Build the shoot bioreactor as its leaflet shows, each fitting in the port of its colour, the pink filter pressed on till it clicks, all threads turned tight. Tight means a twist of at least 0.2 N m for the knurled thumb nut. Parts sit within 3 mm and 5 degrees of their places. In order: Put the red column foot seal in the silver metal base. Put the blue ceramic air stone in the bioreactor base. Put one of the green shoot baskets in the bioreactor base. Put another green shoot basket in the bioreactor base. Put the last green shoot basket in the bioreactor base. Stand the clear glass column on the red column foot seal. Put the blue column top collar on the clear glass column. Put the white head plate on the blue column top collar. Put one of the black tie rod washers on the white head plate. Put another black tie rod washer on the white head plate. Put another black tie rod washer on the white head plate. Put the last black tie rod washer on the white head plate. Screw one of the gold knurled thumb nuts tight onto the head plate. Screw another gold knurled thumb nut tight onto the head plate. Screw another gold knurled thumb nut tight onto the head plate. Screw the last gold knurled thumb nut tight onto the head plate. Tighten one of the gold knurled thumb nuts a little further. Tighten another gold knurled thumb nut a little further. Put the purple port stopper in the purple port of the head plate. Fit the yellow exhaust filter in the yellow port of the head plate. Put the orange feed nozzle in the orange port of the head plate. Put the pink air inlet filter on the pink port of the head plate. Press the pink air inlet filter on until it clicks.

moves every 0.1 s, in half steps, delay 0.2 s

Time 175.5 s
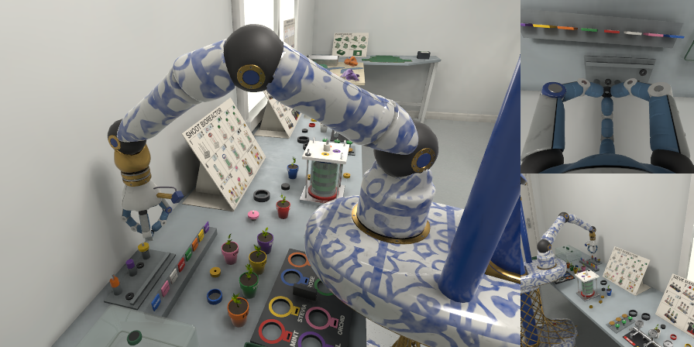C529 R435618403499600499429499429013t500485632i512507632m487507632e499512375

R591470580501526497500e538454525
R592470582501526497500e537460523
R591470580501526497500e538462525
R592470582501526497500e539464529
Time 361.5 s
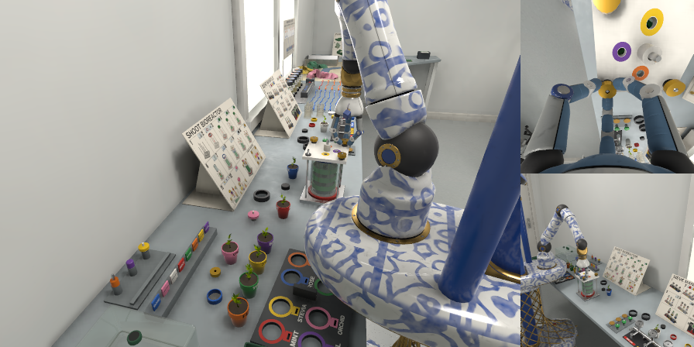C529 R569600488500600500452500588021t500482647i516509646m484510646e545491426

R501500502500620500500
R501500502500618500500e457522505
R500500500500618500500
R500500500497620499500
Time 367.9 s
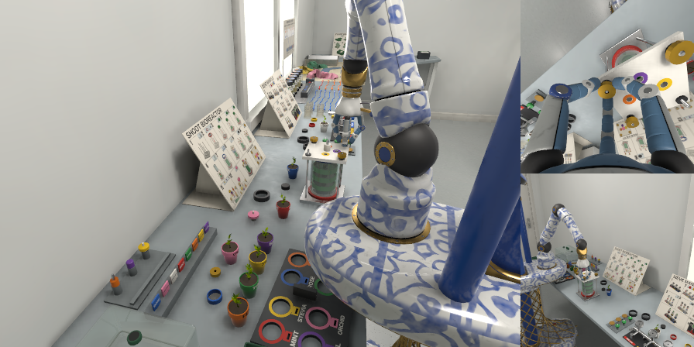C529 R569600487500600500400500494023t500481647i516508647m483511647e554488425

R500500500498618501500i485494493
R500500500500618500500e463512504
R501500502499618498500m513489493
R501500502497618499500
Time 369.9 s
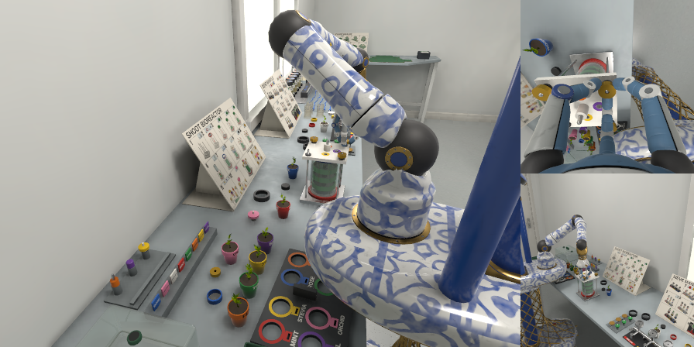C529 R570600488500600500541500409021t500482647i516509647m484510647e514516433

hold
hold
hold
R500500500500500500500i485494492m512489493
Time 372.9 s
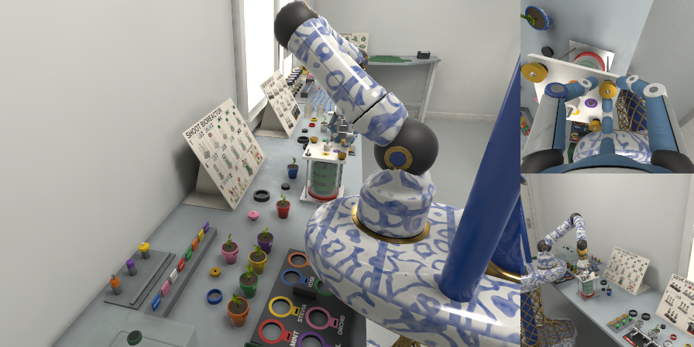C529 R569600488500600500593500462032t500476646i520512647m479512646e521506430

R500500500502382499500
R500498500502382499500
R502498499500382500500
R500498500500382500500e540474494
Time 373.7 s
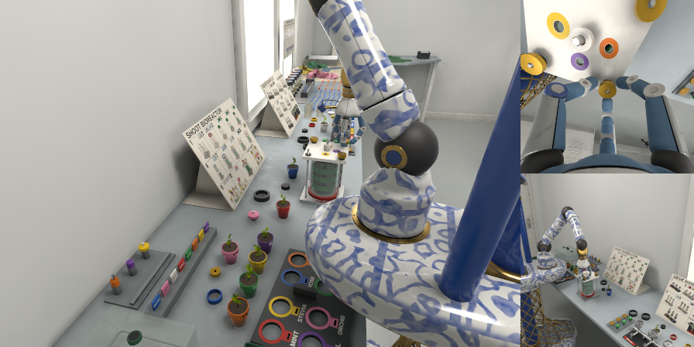C529 R569600488499600500526500597032t500476646i520512647m479512646e539493427

R499498498500384500500e532486496
R500498500500384500500
R500500500500382500500
R500500500501382502500
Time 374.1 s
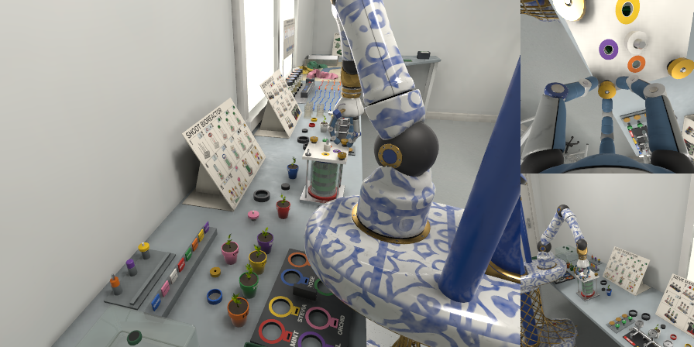C529 R569600487500600500445500583032t500476646i520512647m479512646e546490426

R499500498501382502500
R501500497502382499500
R500500500502382499500e520494496
R500500500500382500500t500503500i497498500m502499500
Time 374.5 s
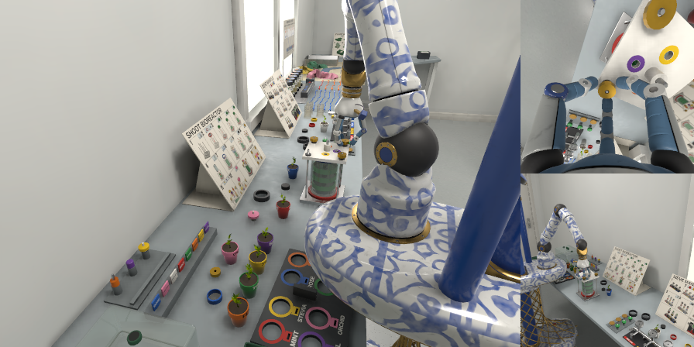C529 R569600487499600500403499524032t500476646i520512647m479512646e552489426

R499500498500382500500t500505500i496497500m504498500
R501498497501404502500i496497500
R502498499501486502500t500502500i495497500m504498500
R498500501500568500500t500499500i495498500m501499500
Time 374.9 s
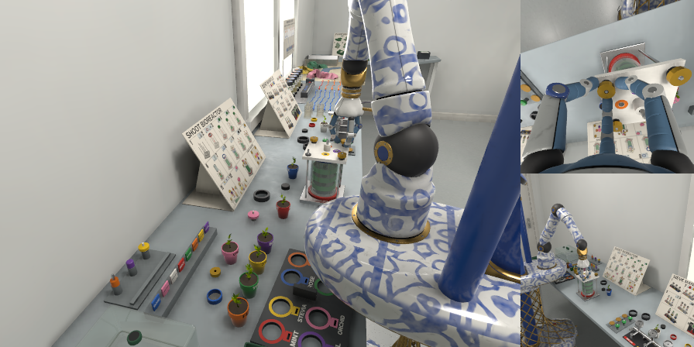C529 R569600487500600500424499435026t500479647i518510647m481511646e558487425

R498500501499610498500i497499500m500499500
R500500500499618498500t500506498i494498497m504496498
R501500502500620500500t500510496i489495494m510493495e467508502
R499500503500620500500t500512495i485493491m515491492
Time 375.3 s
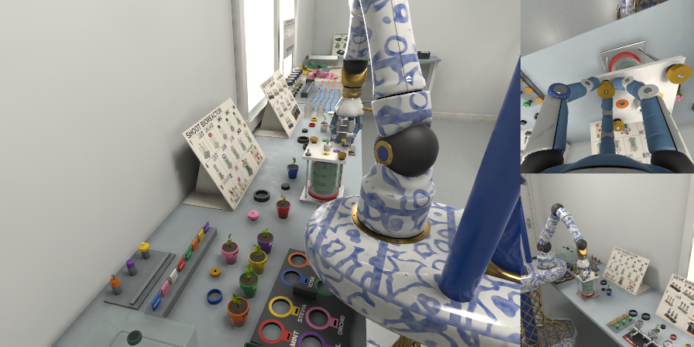C529 R569600487500600500403500475025t500478647i516508648m482511647e554488425

R499500503498618501500
R501500502498618501500
R501500502500618500500m512490493
R501498502499618498500i485495492e461514503
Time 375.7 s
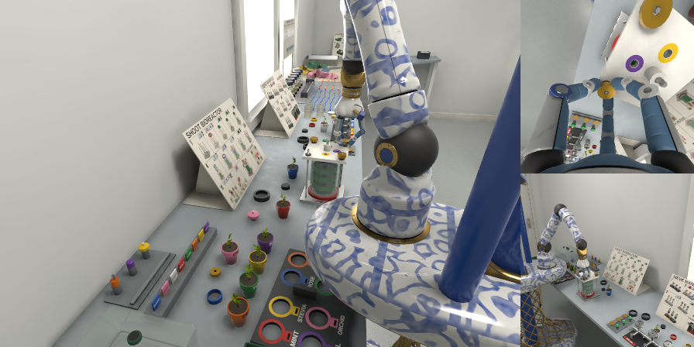C529 R569600487499600500412500548021t500481646i515506646m484511646e549489426

R503498501498618501500
R503500501498618501500
R502500499500618500500e457520505
R502498499499618498500
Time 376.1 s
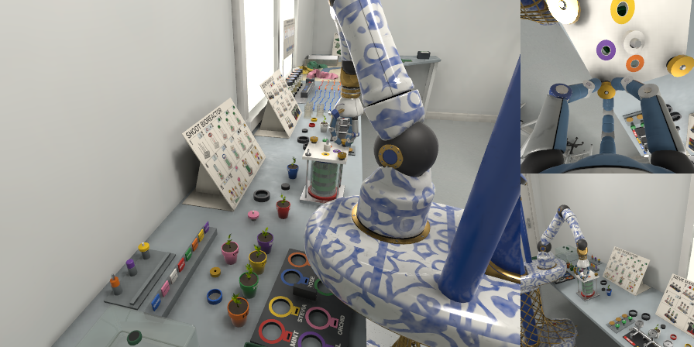C529 R569600488500600500477500597021t500481646i515507646m484511646e542492426

R502500499497618499500
R504500498498618501500i484496493m512489493e456528508
R501500497500618500500
R501500497500618500500
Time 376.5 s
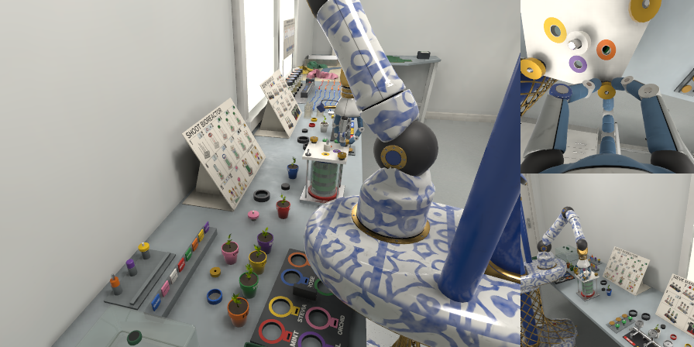C529 R569601488500600500567501575021t500481646i516507646m484512646e531498428

R501500497498618501500e457536509
R500500496498618501500
R500500496497618499500
R500500496497618499500e460542510
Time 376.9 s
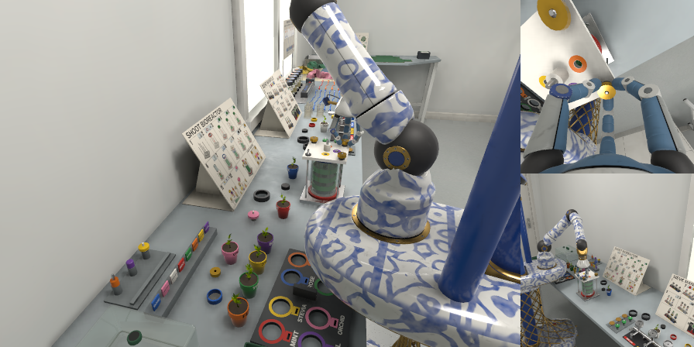C529 R569600488499600500600501499021t500481646i515508646m484511646e523505430

R497500495498618501500
R497502495498618501500
R497502495498618501500e467546511
R497502495497608499500
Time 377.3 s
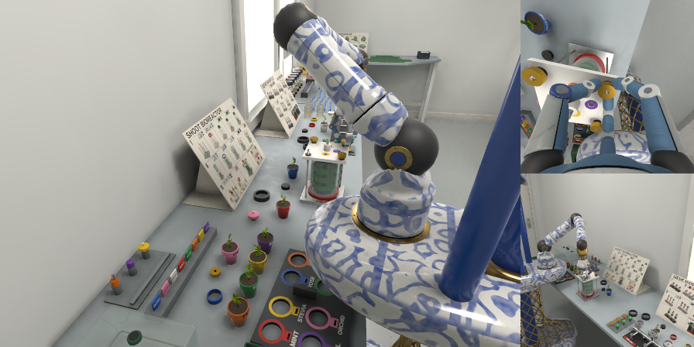C529 R570600488500600501566501425021t500481646i516508647m484511646e516513432

R495500496498568501500
hold
hold
R499500498500500500500
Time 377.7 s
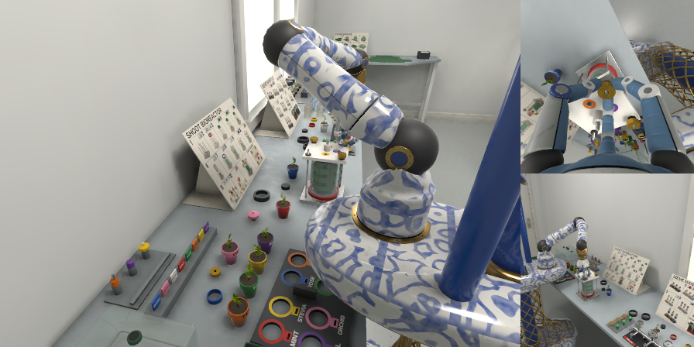C529 R570600488500600500510500400021t500481646i516507647m484511646e512519433

Ri484497493
hold
R497500499
hold
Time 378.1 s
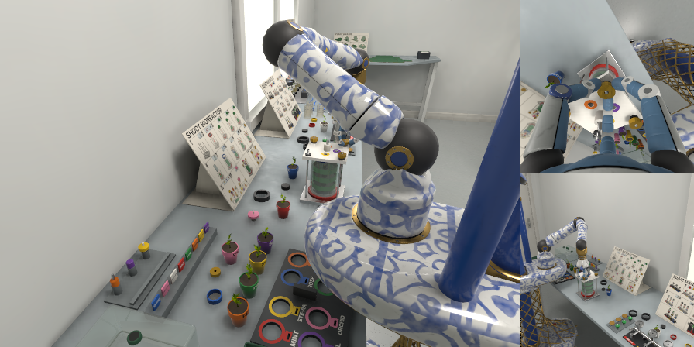C529 R570600488500600501509501400021t500481646i515508647m484511646e512519433

R500500500500500500500
hold
hold
hold
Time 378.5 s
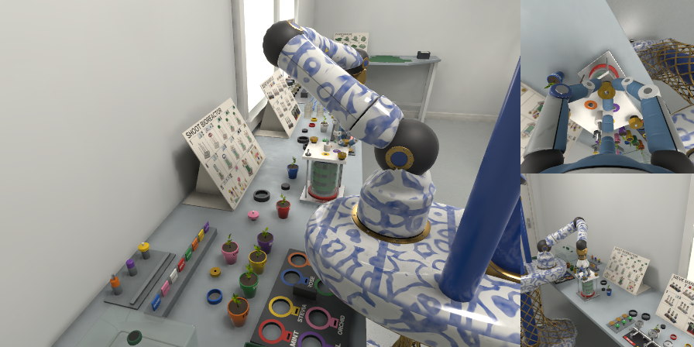C529 R570600488500600501509501400021t500481646i515508647m483511646e512519433

R500500500500500500500
hold
hold
hold
Rt500507497i489497495m510492495
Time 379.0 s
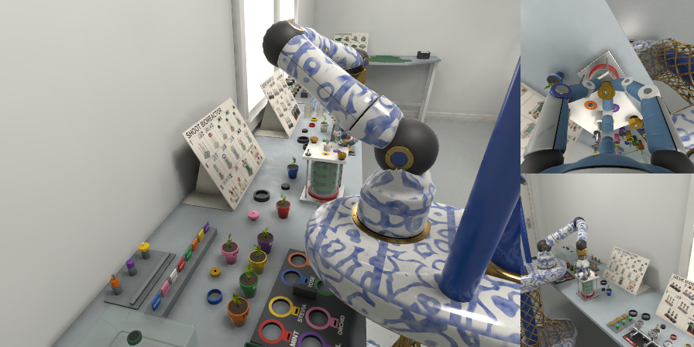C529 R570600488500600501509501400021t500481646i514508646m483511646e512519433

Rt500502499i496499498m504497498
Rt500499500i501500500m499500500
Rt500499500i501501500m499501500
Rt500498500i501501500m499501500
Rt500498500i502501500m498501500
Rt500498500i502502500
Rt500499500
R500500500498492501500i503502500m500499500
R497500499498450501500t500499500
R496500497500408500500
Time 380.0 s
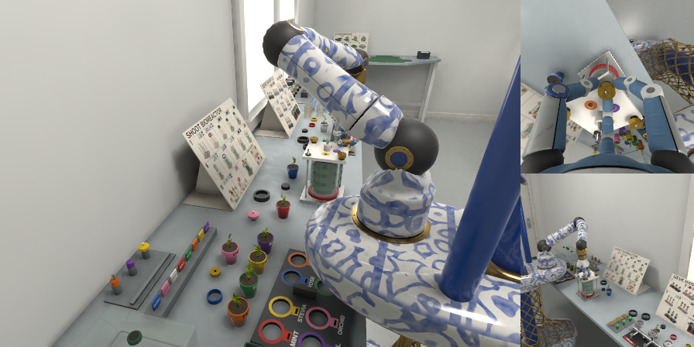C529 R570600488500600501509501400029t500478646i518511647m479513647e512519433

R496498497500386500500e525460487
R499498498500382500500
R500498500501382502500
R500498500503382501500e534460491
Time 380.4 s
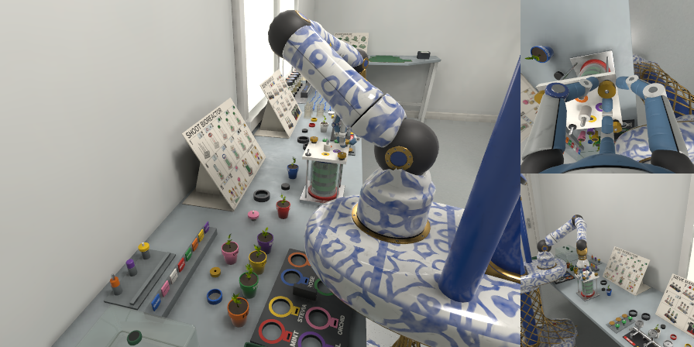C529 R569600487500600499567500426031t500477646i520512647m480512647e517511431

R500498500502382499500
R498500501502382499500
R501500502500382500500
R502498499500382500500
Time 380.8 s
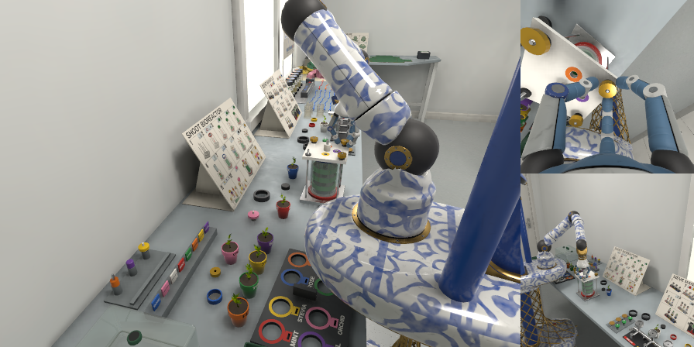C529 R569600487500600500600500502031t500477646i520512647m480512647e525503429

R500498500500382500500e541472491
R500500500501382502500
R500500500501382502500
R500498500503384501500
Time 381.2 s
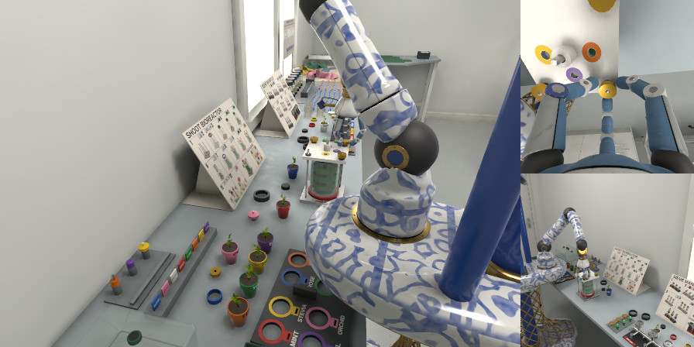C529 R569601487500600500565500576031t500477646i520512647m480512647e534496428

R499498498502384499500e536480494
R500500500502382499500
R500500500500382500500
R502500499500382500500
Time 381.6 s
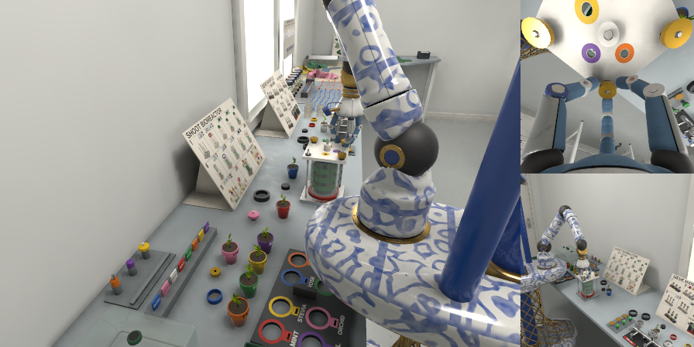C529 R569600487500600500486500599031t500477646i520512647m480512647e542492426

R500500500500382500500
R499500498500382500500
R500498500502382499500e525492496
R500498500503382501500
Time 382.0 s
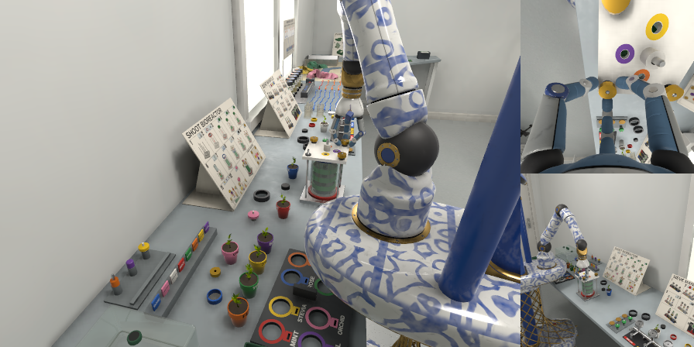C529 R569601487500600500416500555031t500477646i520512647m480512647e550489426

R499500498500382500500
R501500497500382500500t500502500i497498500m502498500
R499500498500382500500t500504500i495497500m504497500
R500500500501398502500m504497500
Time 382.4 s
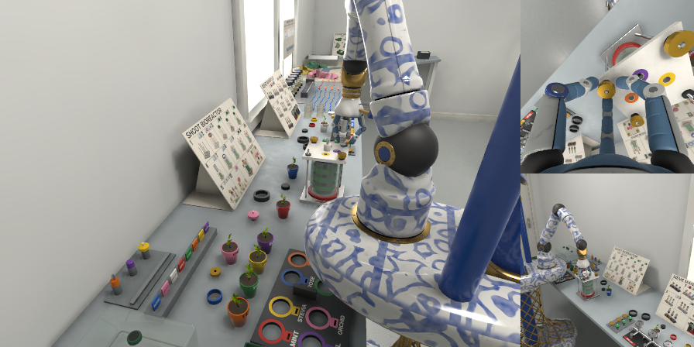C529 R569601487500600500401500483031t500477646i520512647m480512647e554488425

R500500500501476502500t500499500i495497500m505498500
R500500500500562500500i495497500m501500500
R500500500499610498500t500503499i496498498m504498498e469506501
R501500502499620498500t500508497i491496495m509494495
